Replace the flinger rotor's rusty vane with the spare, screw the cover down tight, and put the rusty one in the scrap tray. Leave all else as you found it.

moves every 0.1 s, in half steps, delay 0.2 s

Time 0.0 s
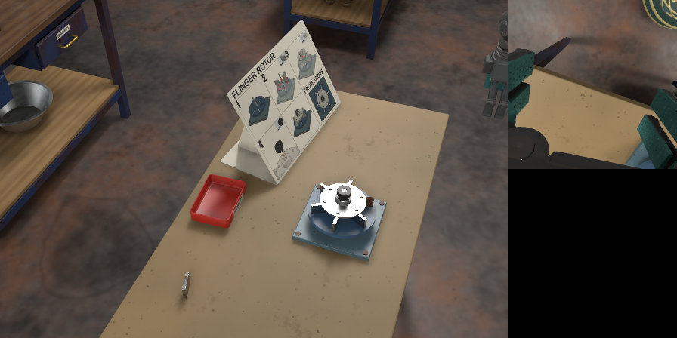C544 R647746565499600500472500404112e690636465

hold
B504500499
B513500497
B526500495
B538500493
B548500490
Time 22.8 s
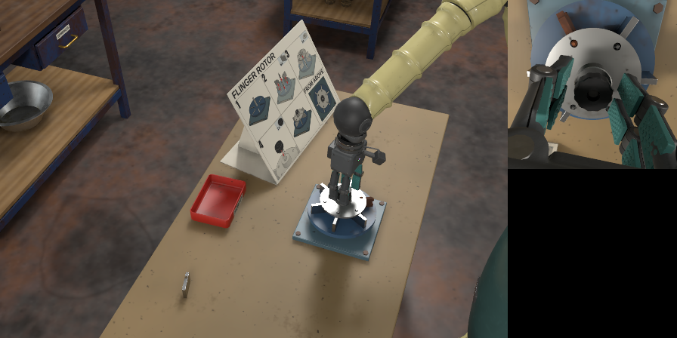C544 R546769509500600500428500430051e640658561

R500500500501606502500e509446410
R500500500502606499500
R500500500502606499500e501456401
R501498497500606500500
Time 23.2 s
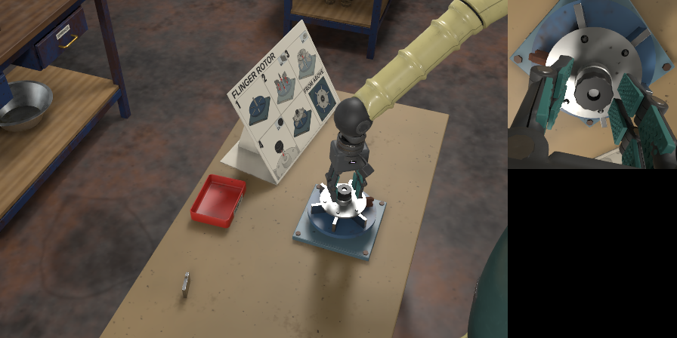C544 R546769509500600500400500503051e642646541

R501500497500604500500e499464393
R500500500502604499500e494468388
R500500500502582499500
R500498500501538502500
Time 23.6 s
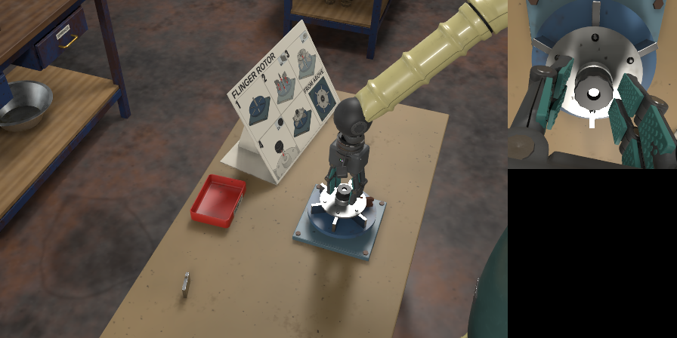C544 R547770509500600500433501574051e641639518

hold
R500500500500500500500
R499500498500500500460
R499500498500500500460
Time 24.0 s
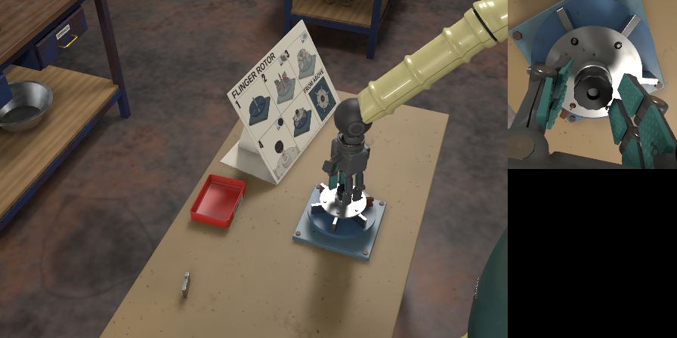C544 R547769509500600500455500589051e641637512

R500500500500500500460
hold
hold
hold
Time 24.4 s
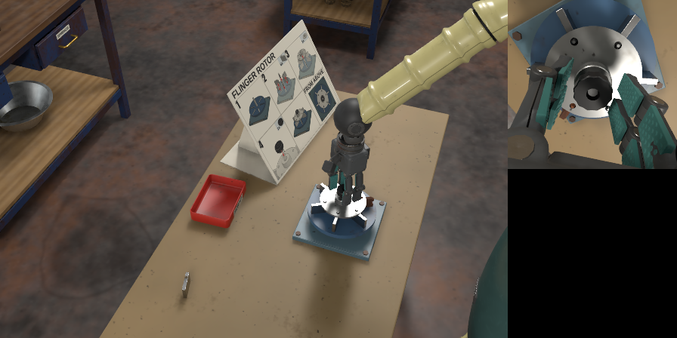C544 R546769509500600500456500590051e640637512

R500500500500500500461
R502500499
R502500499500476500500e503506530
R502500499500432500500
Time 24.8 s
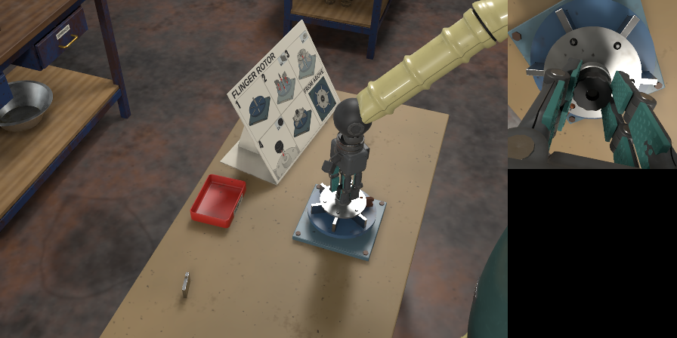C544 R546769509500600500456500590034e640637511

R502500499500402500500e508526606
R502498499500394500500
R502498499497394499500e504542615
R502498499497392499500e500550617
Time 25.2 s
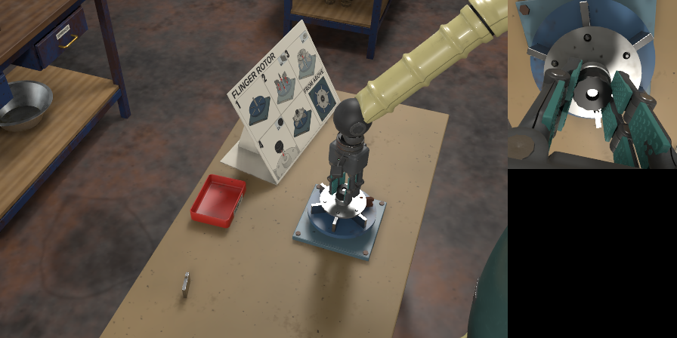C544 R546769509500600501417500555034e642642530

R502498499497392499500e497554612
R502498499497392499500e495558604
R502498499497394499500e494560598
R502496499499394498500e490562591
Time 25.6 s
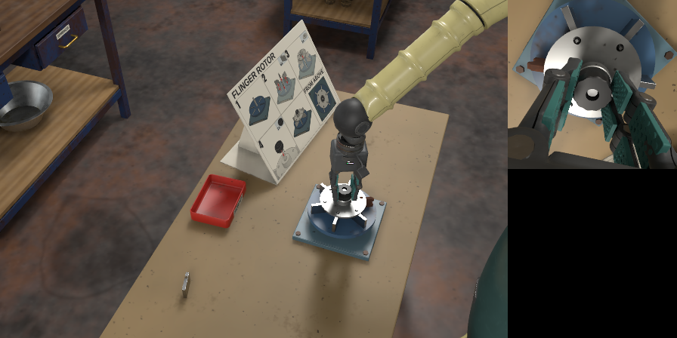C544 R546769509500600501402500478034e641653553

R502496499499392498500
R502496499499394498500e487562574
R502496499499394498500
R502496499499394498500e485560559
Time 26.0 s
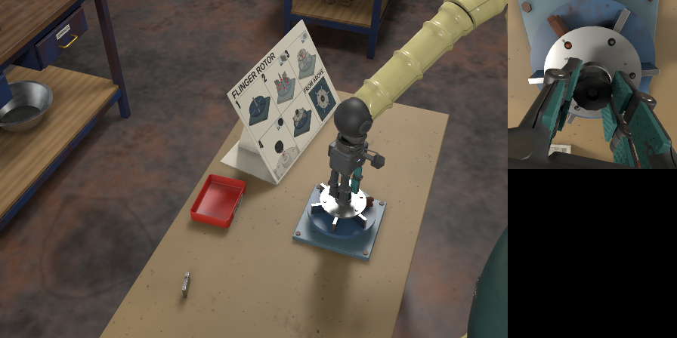C544 R546769509499600501448500414034e639666570

R503496501499394498500
R503496501499394498500e486556547
R503496501499394498500
R503494501499394498500e485552538
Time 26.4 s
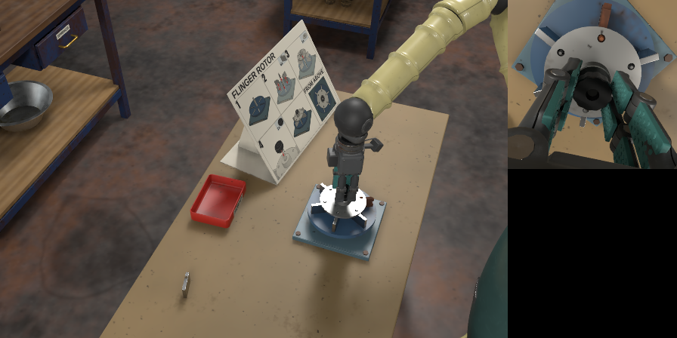C544 R546769509499600500525500403034e636678581

R503494501501394497500
R501494502499394498500e486548531
R501494502500392500500
R501494502500394500500e487544526
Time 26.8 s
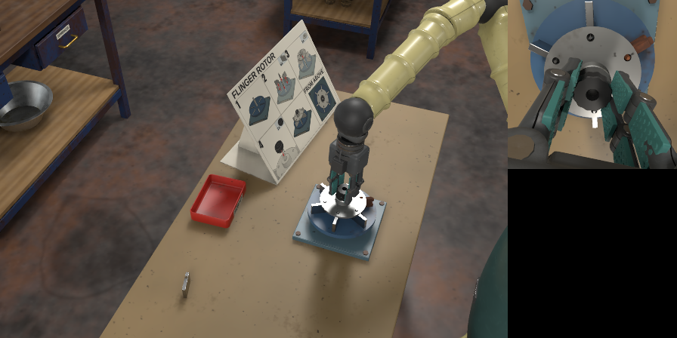C544 R546769509500600500587500451034e633688589

R501494502502394499500
R501494502502394499500e486540520
R501494502500394500500
R501494502500394500500
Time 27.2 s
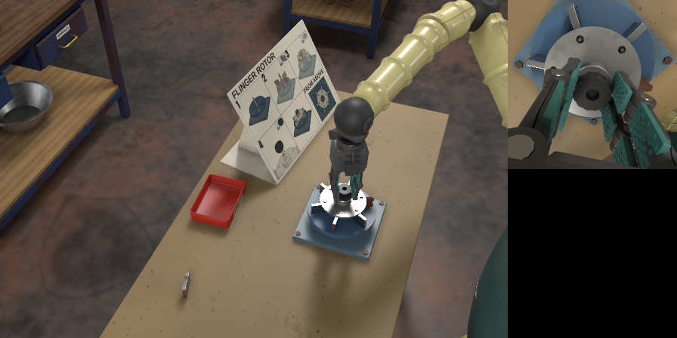C544 R546769509500600500596500529034e630697594

R501494502502394499500e487532514
R501492502500394500500
R501492502500394500500e487534514
R501492502500394500500e486534512
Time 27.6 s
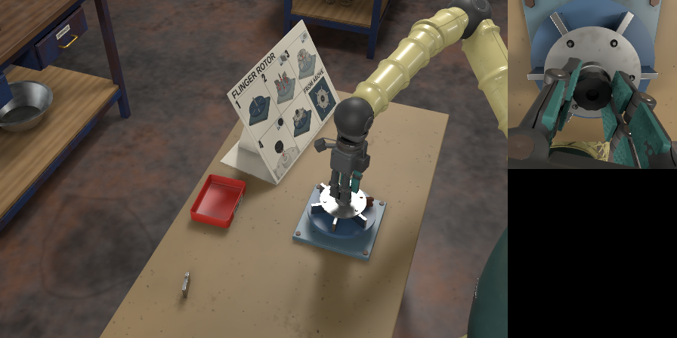C544 R546769509500600500546500589034e628705597

R501492502500394500500e490530510
R500492500500394500500e489528509
R500492500500418500500e492520507
R500492500500460500500
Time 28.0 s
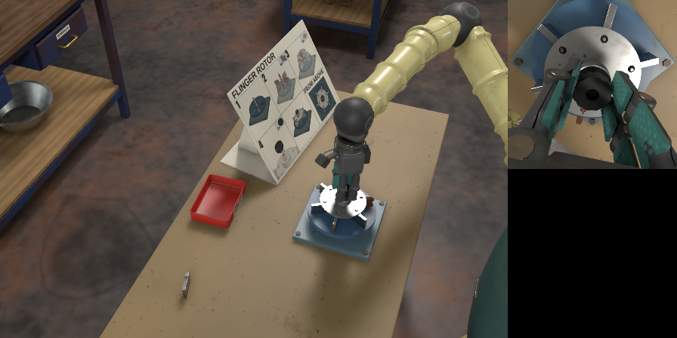C544 R546769509500600500468500595034e625712600

hold
hold
R500492500500500500516
hold
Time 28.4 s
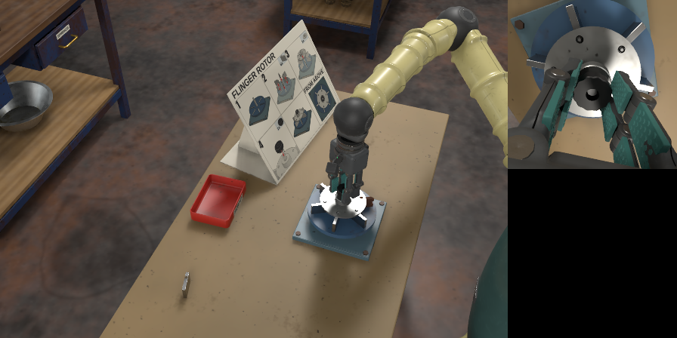C544 R546769509500600500443500582034e624714600

hold
hold
R500500500500508500500
R500500500500546500500
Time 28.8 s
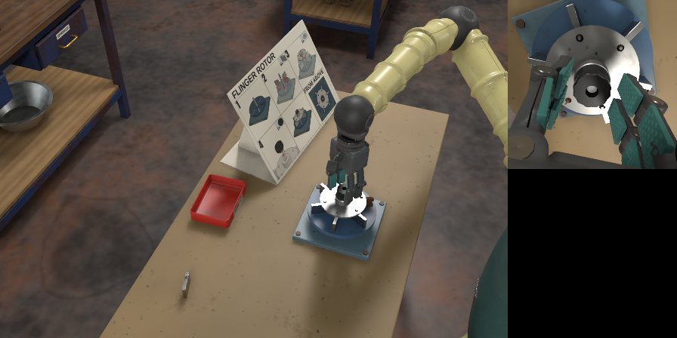C544 R546768509500600500443500582050e625713600

R501500497500586500500e510476494
R501500497500602500500
R500500500502604499500e510470490
R500500500500606500500
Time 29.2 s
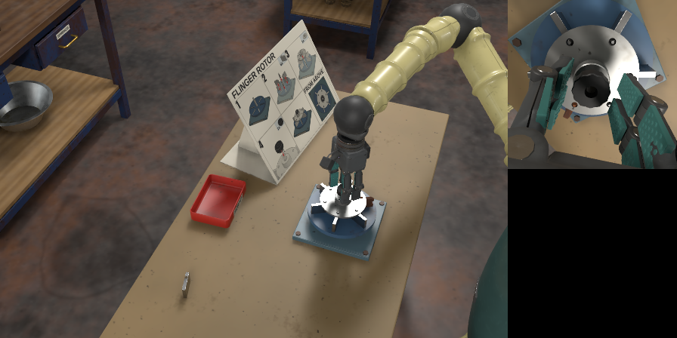C544 R546768509500600500483500598050e626709599

R499500498500606500500e511468487
R501498497500606500500
R499498498502606499500e512462484
R500498500502606499500e512466484
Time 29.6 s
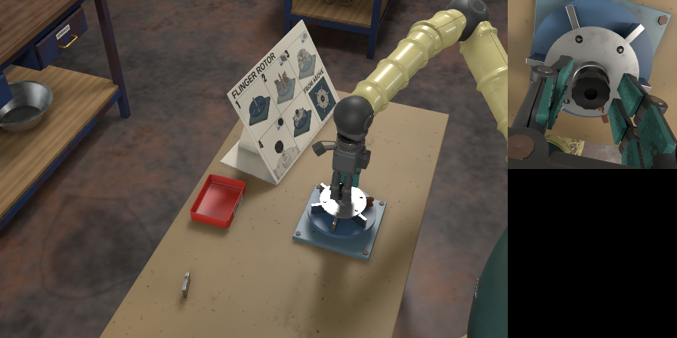C544 R546769509500600500558500581050e629702596

R500500500501606502500
R500500500501606502500e514462480
R502498499500606500500
R499500498500606500500e512460477
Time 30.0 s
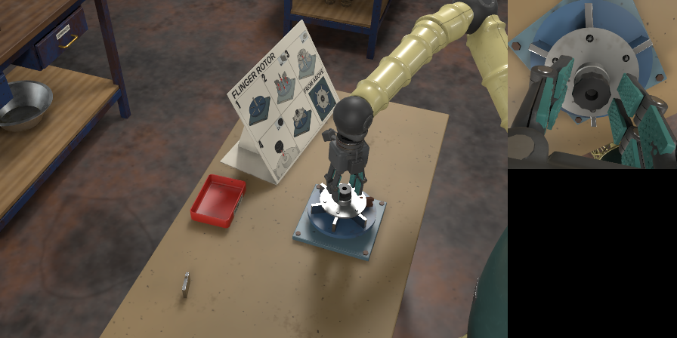C544 R546769509500600500599500514050e632693592

R499500498502606499500
R501500497500606500500e511456471
R501498497500606500500
R502498499500606500500e514454464
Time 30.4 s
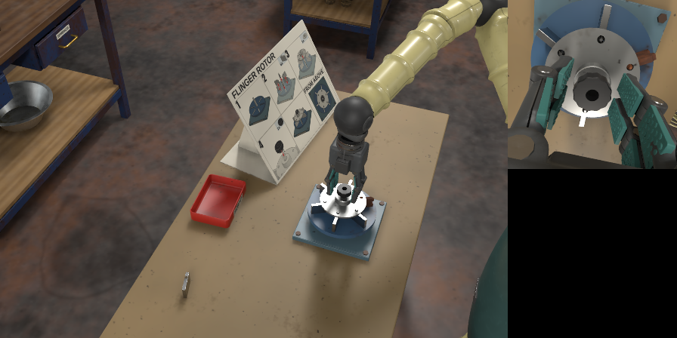C544 R546769509500600500579500438050e634684586

R500498500502606499500
R500500500502604499500e515450457
R500500500501604502500
R500500500501606502500e514446448
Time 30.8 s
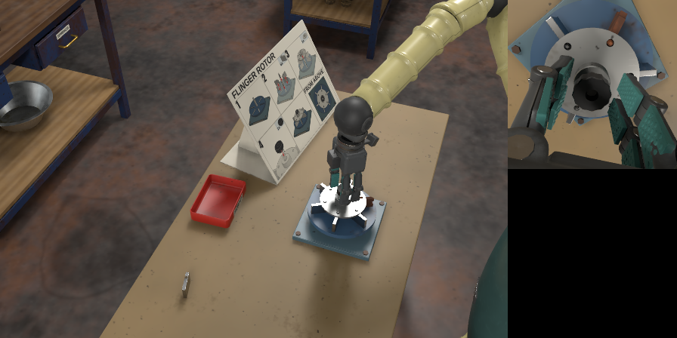C544 R546769509500600500510500401050e637673577

R501498497500606500500
R499498498500606500500e511442434
R500500500502606499500
R502500499500606500500e510444421
